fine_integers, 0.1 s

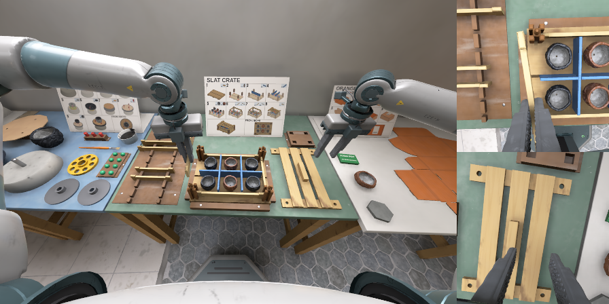R 511 -371 139, 0 0 -100, -3 -100 0, 50. L 464 136 169, -1 0 -100, 8 -100 0, 7. Base. Head 0 49. Camera 133 -1 582, 66 0 -75, 0 -100 0
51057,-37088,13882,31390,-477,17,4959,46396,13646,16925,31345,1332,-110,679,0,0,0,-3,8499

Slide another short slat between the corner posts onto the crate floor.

51065,-37101,13862,31401,-477,14,4959,46612,12350,13752,31384,-448,-131,0,-2,-2,2,-7,8499
